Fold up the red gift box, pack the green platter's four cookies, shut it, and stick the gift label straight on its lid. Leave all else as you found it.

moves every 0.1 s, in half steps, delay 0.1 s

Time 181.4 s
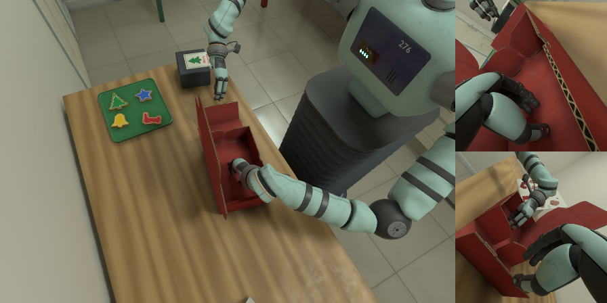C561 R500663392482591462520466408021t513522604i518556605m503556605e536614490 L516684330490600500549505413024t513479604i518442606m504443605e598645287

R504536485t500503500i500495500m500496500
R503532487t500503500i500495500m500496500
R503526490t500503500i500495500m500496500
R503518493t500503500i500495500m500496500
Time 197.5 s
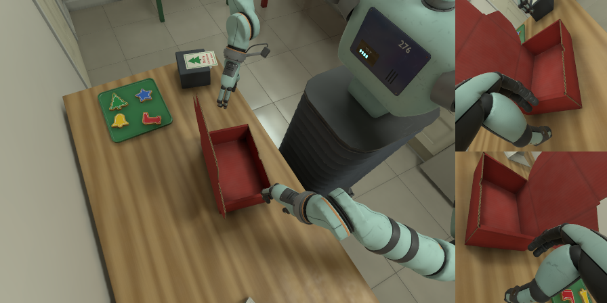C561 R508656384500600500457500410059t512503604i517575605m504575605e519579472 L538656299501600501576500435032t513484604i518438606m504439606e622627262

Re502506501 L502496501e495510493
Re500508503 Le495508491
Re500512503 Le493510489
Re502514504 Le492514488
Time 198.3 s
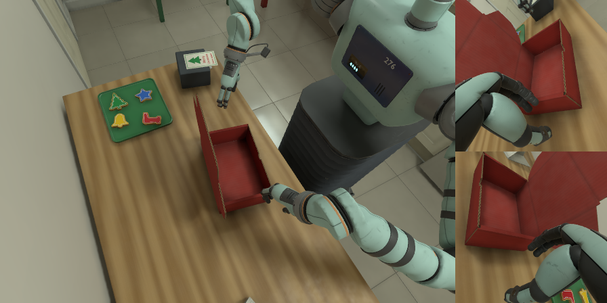C561 R509656384500600500457500410059t512503604i517575605m504575605e520584474 L538656299500600501576500435032t513484604i518438606m504439606e619633258

Re503522505 Le487514484
Re504526508 Le487516484
R502496501e504530508 Le487516484
Re502530507 Le487516484
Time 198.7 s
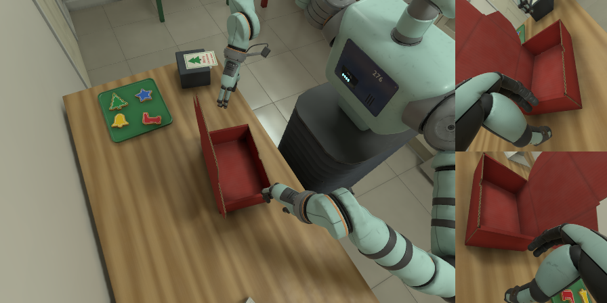C561 R509656384500600500457500410059t512503604i517575605m504575605e521589476 L538656300500600501576500435032t513484604i518438606m504439606e617636254

Re501532506 Le486516486
Re502532504 Le486516486
Re500534503 Le486516486
R502498501e499538504 Le484518487
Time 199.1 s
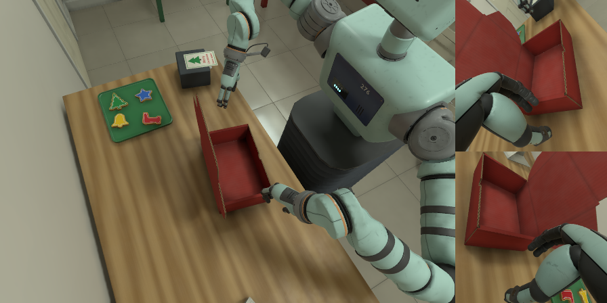C561 R508655384500600500457500410059t512503604i517575605m504575605e522595478 L538656299500600501576500435032t513484604i518438606m504439606e614639251

R502498501e497536503 L503498500e486516489
Re497534500 Le486516489
Re497534500 Le485516490
R503500500e496528499 L502498501e488514493
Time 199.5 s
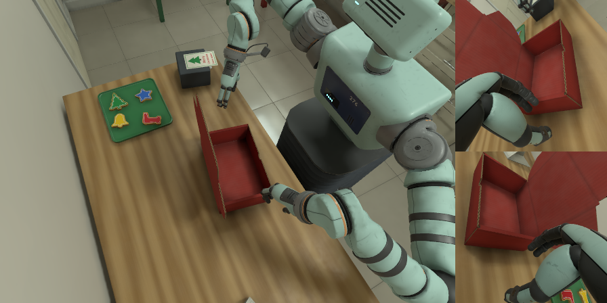C561 R508656384500600500457500410059t512503604i517575605m504575605e522603479 L538656299500600501576500435032t513484604i518438606m504439606e611642248

Re495518496 Le491508495
R502500501 L502500501
hold
hold
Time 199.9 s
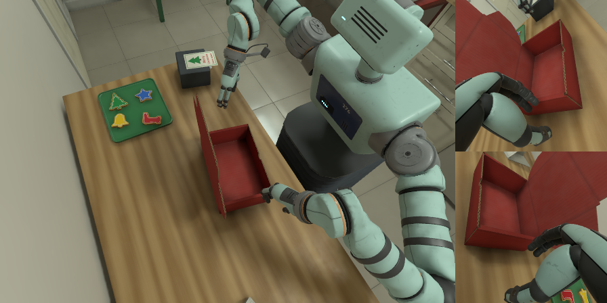C561 R508656384500600500457500410059t512503604i517575605m504575605e522608480 L538656299500600501576500435032t513484604i518438606m504439606e609643247

hold
hold
hold
R499498502500502500500t501501500i500498500m499499500 L503498497498498499500
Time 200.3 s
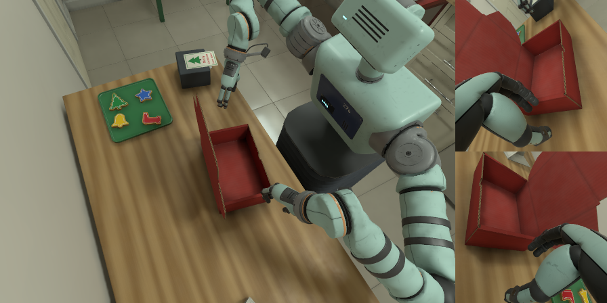C561 R509656384500600500457500410059t512503604i517575605m504575605e522607480 L538656300500600501576500435032t513484604i518438606m504439606e609643247

R480502509500514500500t501502500m499498500 L504498473493484492500
R456506519500528500500t501506500i500496500 L504498447489470486500
R429512527500544500500t500503500m500498500 L505498437487466481500
R405514534502556501500t500502500 L504498441487468484500
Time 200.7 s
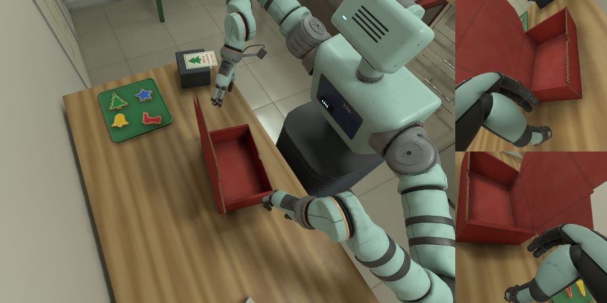C561 R504657386500600500448500415055t513505604i517573605m503574605e522608480 L538656293506600497582493444032t513484604i518438606m504439606e612639247

R394516532502560501500t500506500i500495500m500497500 L502498466492480491500
R386516526502558501500t500501500i500499500m501500500 L502498488
R383514514502548501500t500505500i500496500m500498500
R382510502500540503500t500498500i500501500
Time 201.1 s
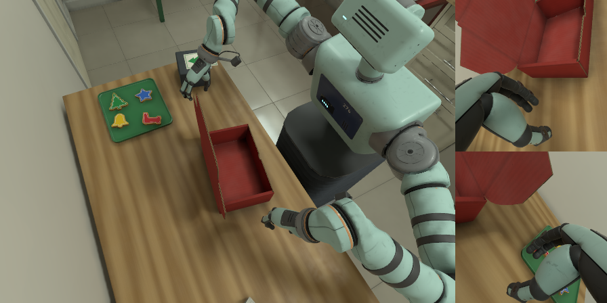C561 R481660392501600500417501444048t513510604i517569605m503572605e519609478 L539656285515599493589483458032t513484604i518438606m504439606e614634246

R381508491500530503500
R383506482500522503500e450504431
R384506478500520503500
R384504475500518503500
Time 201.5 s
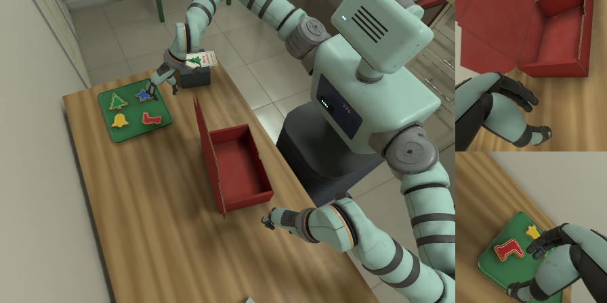C561 R455663391502600500406502465049t513509604i517570605m503571605e509610466 L539656285515599493589483458032t513484604i518438606m504439606e614634246

R384502475500518503500
R387506478499518504500
R401520479499516504500
R421536483500512503500
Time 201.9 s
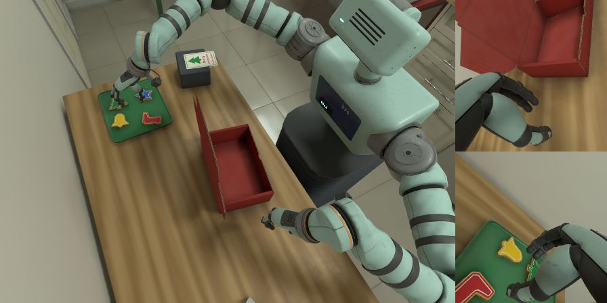C561 R429665386502600501402502479049t513508604i517570605m503571605e500614448 L539656285515599493589483458032t513484604i518438606m504439606e614634246

R454544491500508503500
R481544495
R496526499
R502506501
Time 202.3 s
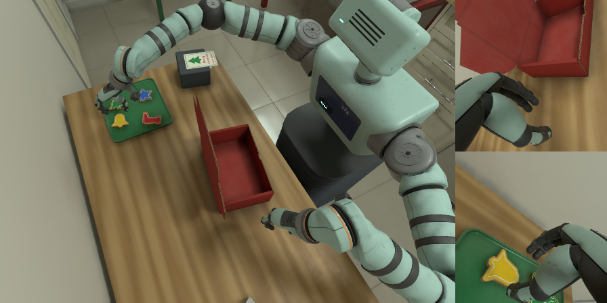C561 R417674383501600501401501485049t513508604i517570605m503571605e495622437 L539656285515599493589483458032t513484604i518438606m504439606e614634246

hold
hold
R502510501
R502522501499500502500e498508490
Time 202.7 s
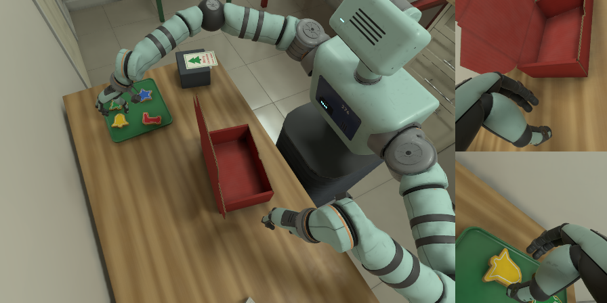C561 R417675383501600500401501485049t513508604i517570605m503571605e495622437 L539656285515599493589483458032t513484604i518438606m504439606e614634246

R502526501
R502522501
R502522501
R503518500
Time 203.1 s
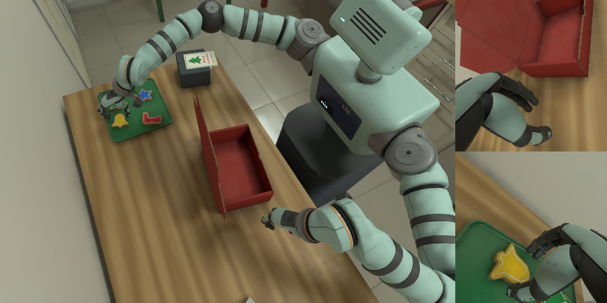C561 R417681383500600500401500485049t513508604i517570605m503571605e495624436 L539656285515599493589483458032t513484604i518438606m504439606e614634246

R504510501
hold
hold
hold
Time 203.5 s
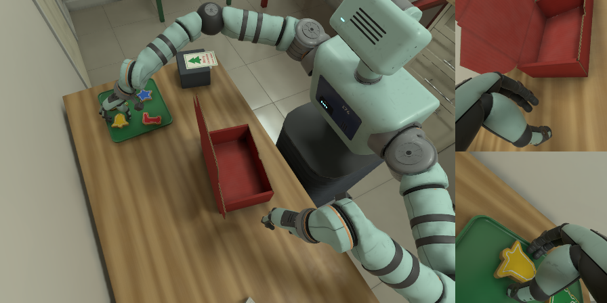C561 R417684383500600500401500485049t513508604i517570605m503571605e495625436 L539656285515599493589483458032t513484604i518438606m504439606e614634246

hold
hold
hold
R503496503
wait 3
Rt500505500i500495500m500495500
hold
Rt500505500i500495500m500495500
Rt500504500i500495500m500495500
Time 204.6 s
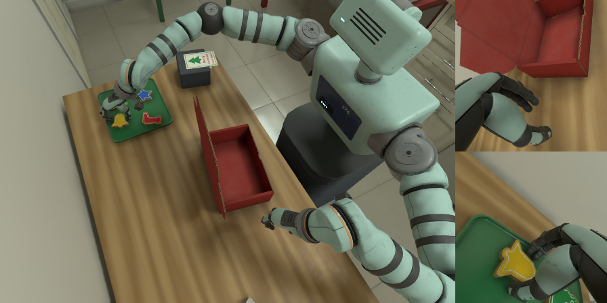C561 R417684383500600500401500485043t513511604i517567605m503567605e495625436 L539656285515599493589483458032t513484604i518438606m504439606e614634246

Rt500504500i500495500m500495500
Rt500504500m500495500
Rt499504500i500496500m500495500
Rt500499500i500501500m500495500
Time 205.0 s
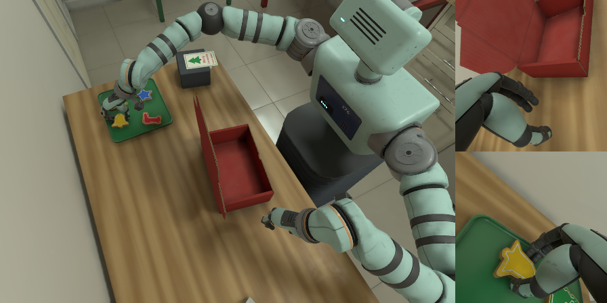C561 R417684383500600500401500485033t513515605i517562605m503561605e495625436 L539656285515599493589483458032t513484604i518438606m504439606e614634246

Rt500501500i501500500m501500500
Rt500506499i500498500m500500499
Rt500511498i500494499m500499499
Rt501512498i500493499m500497499
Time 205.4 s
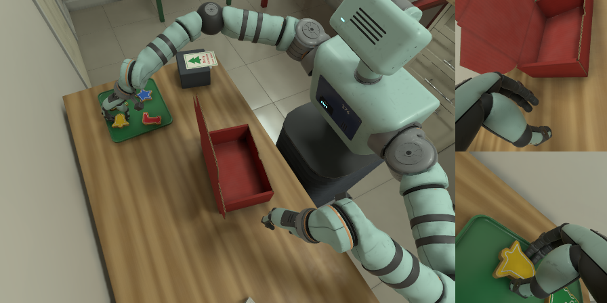C561 R417684383500600500401500485033t513515605i518561605m504560605e495625436 L539656285515599493589483458032t513484604i518438606m504439606e614634246

Rt501510498m500496499
Rt501510498i500492498m500495499
hold
hold
hold
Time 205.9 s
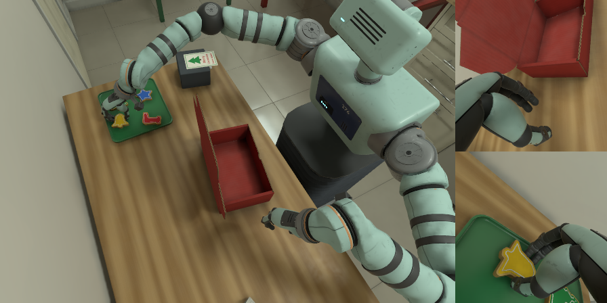C561 R417684383500600500401500485030t513517604i518560605m503559605e495625436 L539656285515599493589483458032t513484604i518438606m504439606e614634246

hold
R503484503
R503464503
R506444502
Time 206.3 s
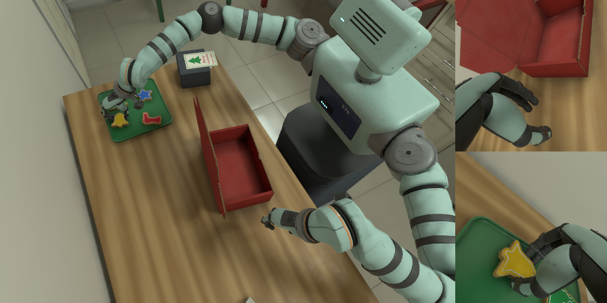C561 R417682383500600500401500485030t513517604i518560605m503559605e495625436 L539656285515599493589483458032t513484604i518438606m504439606e614634246

R513430503
R536432509
R566444517
R591458525
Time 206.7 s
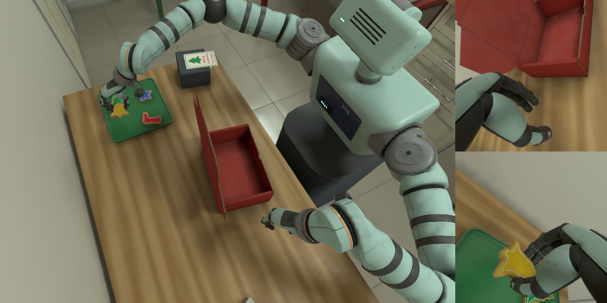C561 R422669385500600500401500485030t513517604i518560605m503559605e497618441 L539656285515599493589483458032t513484604i518438606m504439606e614634246

R607476530500502500500e536464573
R616486532
R618490532
R618490529
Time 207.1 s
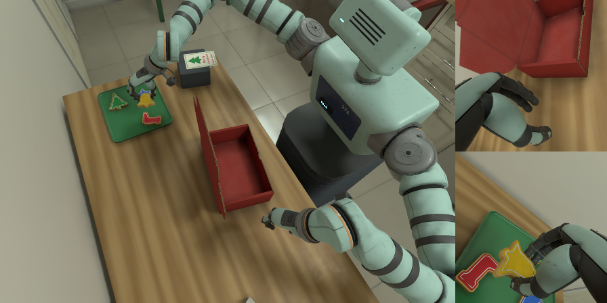C561 R445664391498600500401498486030t513517604i518559605m503559605e505610458 L539656285515599493589483458032t513484604i518438606m504439606e614635246

R618490529501502496500
R620488520
R619488506
R617490486501502498500e510478500
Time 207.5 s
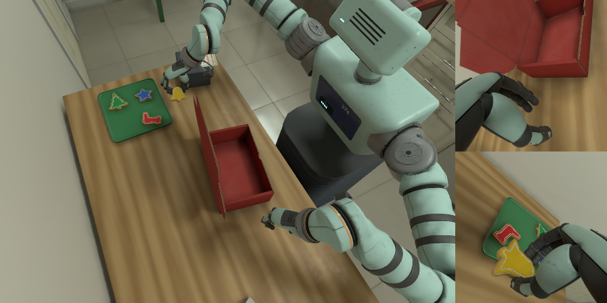C561 R470662396499600500401499487029t513517604i518559605m503558605e514608470 L539656285515599493589483458032t513484604i518438606m504439606e614635246

R615490467
R607490445500502497500
R595492428500502497500
R576494412501502498500
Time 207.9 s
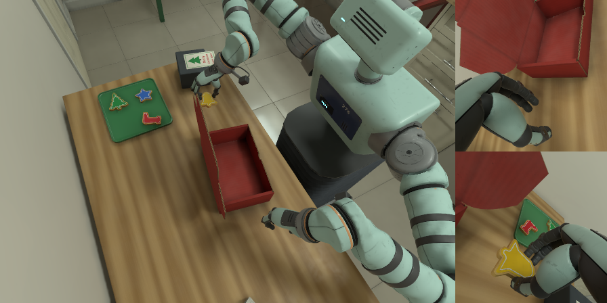C561 R494660387499600499401499488029t513517604i518559605m503558605e513602466 L539656285515599493589483458032t513484604i518438606m504439606e613634246

R555496398501502498500
R533496390500504497500
R515496389
R506502404498502499500
